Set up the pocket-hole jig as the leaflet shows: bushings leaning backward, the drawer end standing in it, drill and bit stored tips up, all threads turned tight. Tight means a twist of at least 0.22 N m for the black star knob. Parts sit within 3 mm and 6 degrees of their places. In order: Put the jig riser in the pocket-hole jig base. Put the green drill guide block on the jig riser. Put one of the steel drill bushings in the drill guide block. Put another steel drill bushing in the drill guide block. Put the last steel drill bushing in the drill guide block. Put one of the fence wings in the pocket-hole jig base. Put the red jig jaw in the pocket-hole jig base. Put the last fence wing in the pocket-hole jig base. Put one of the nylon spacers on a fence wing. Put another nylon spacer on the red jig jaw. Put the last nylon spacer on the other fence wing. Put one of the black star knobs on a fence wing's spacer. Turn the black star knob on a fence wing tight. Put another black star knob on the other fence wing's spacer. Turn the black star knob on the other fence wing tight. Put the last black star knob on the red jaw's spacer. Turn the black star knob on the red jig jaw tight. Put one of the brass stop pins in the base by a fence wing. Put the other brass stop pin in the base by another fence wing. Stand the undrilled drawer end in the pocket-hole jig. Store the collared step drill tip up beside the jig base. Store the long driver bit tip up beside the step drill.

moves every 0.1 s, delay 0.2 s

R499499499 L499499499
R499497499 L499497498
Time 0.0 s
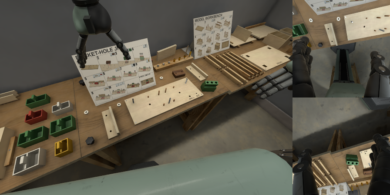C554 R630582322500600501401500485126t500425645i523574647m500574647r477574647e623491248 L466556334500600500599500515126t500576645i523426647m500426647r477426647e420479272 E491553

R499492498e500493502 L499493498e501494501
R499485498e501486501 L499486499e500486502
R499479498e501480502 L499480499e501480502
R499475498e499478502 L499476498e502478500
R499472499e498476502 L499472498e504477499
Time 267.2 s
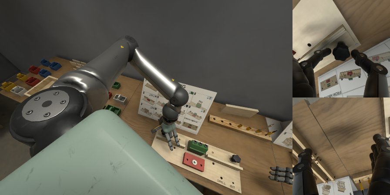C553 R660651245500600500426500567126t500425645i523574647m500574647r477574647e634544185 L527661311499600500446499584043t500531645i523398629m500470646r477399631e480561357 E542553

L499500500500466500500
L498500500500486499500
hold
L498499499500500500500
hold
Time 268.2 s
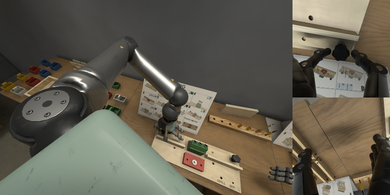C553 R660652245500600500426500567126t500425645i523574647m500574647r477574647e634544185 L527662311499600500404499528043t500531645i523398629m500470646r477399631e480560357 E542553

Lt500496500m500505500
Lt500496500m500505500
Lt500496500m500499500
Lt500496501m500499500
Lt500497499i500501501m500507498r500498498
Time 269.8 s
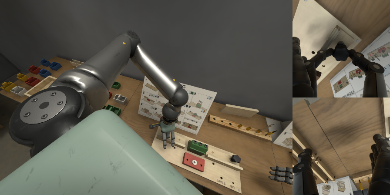C553 R660651245500600500426500567126t500425645i523574647m500574647r477574647e634544185 L527661311499600501490499600029t500524645i523411640m500477646r477414642e483555357 E542553

L499499499500553500500i500505503r500502501
L499499498500554500500
L499499498500554500500r500503501e506491499
L499499498500553500500
L499499498500552500500
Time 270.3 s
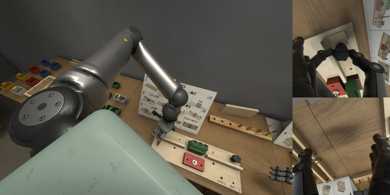C553 R660651245500600500426500567126t500425645i523574647m500574647r477574647e634544184 L527661311499600501579500561029t500524645i523418644m500478646r477420644e485551357 E542553

L498499498500553500500
L498499498500553500500e505490498
L498499498500554500500
L498499498500553500500e500502500
L498499498500553500500
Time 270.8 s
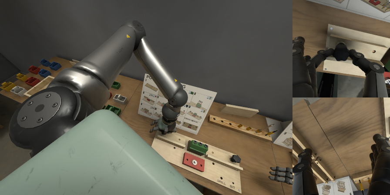C553 R660651245500600500426500567126t500425645i523574647m500574647r477574647e634544184 L527661311500600501594500466029t500524645i523418644m500477646r477422645e488546355 E542553

L497499498500552500500
L497499498500553501500e500500500
L497499498500552501500e498506501
L497499499500552500500
L497499499500551500500
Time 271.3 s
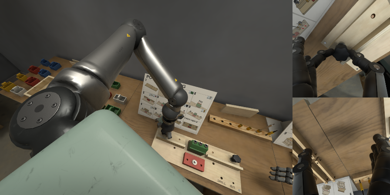C553 R660651245500600500426500567126t500425645i523574647m500574647r477574647e633544184 L527661311500600500522500402029t500524645i523418644m500477646r477422645e488545355 E542553

L497499499500536501500
L497499499500514501500
hold
hold
Lt500489497m500517495
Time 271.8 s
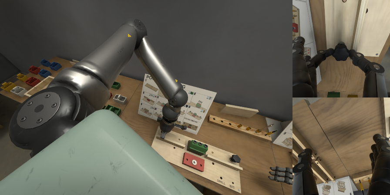C553 R660652245500600500426500567126t500425645i523574647m500574647r477574647e633544185 L527662311500600500461500408029t500524645i523418644m500477646r477422645e489545355 E542553

Lt500495499m500507498
Lt500501500m500499500
L497500500
Lt500501500
Lt500501500m500500499
Lt500503500m500499500
Lt500506500i500495497m500496500r500494497
Lt500506500i500489493m500495500r500485492
Lt500504500i500484490m500497500r500483490
L499499500500499499500i500485489r500484490
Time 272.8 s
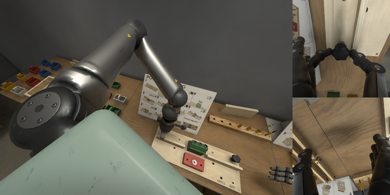C553 R660652245500600500426500567126t500425645i523574647m500574647r477574647e634544185 L527662311499600500462500408036t500527645i523418644m500473647r477422645e489545355 E542553

L499499500500482499500i500489491r500488491
L498499500500461500500i500493494
L498500499500450500500r500496496
Re500500504 L499500499500448500500r500496496e496507501
L499499500500447499500r500496496
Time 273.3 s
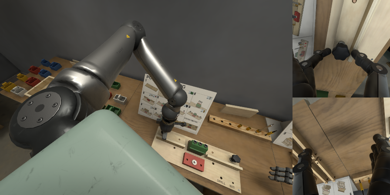C553 R660652245500600500426500567126t500425645i523574647m500574647r477574647e634544185 L527662311500600500490500400043t500531645i523400631m500470647r477401632e487547356 E542553

L499499500500448499500
L499500500500448500500
L498500500500448500500e499506500
L499499499500447499500
L499499500500447500500
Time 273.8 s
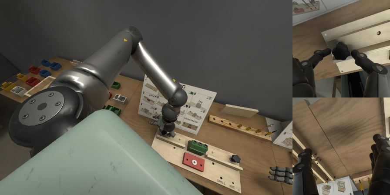C553 R660652245500600500426500567126t500425645i523574647m500574647r477574647e634544185 L527662311500600501578500437043t500531645i523398629m500470647r477401633e485552357 E542553

L498500500500447500500
L498500500500448500500
L499499500500448499500e497504501
L499500500500447499500
L499499499500447500500
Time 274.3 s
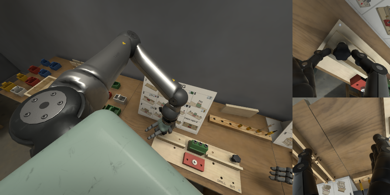C553 R660651245500600500426500567126t500425645i523574647m500574647r477574647e634544185 L527661311500600501595500532043t500531645i523398629m500470647r477401633e483556357 E542553

L499499499500447500500
L499500500500447500500
L499500500500447499500e496505501
L498500500500446499500e499498501
L498499500500448500500e503494500
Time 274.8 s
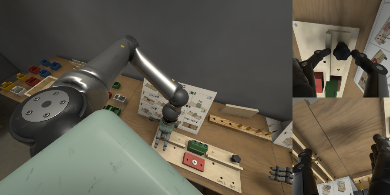C553 R660651245500600500426500567126t500425645i523574647m500574647r477574647e634544185 L527661311499600501525499597043t500531645i523398629m500470647r477401633e481560357 E542553

L499499500499447500500
L499499500499447500500e497504500
L498500500500447500500
L499499500500450499500e501496500
L499500499500465499500e504491500
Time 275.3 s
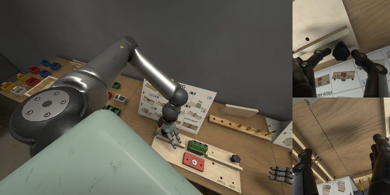C553 R660651245500600500426500567126t500425645i523574647m500574647r477574647e634544185 L527662311499600500431499572043t500531645i523398629m500470647r477401633e480560358 E542553

L499499500500486500500
hold
L499499500500500500500
hold
Lt500499500m500501500
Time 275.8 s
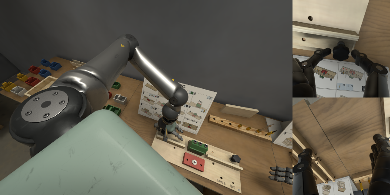C553 R660651245500600500426500567126t500425645i523574647m500574647r477574647e634544185 L527662311499600500404499529043t500531645i523398629m500470647r477401633e481558357 E542553

Lt500496500m500505500
Lt500495500
Lt500495500m500505500
Lt500495500m500505500
Lt500495500m500505500
Lt500495500m500501500
Lt500497499m500506498r500497497
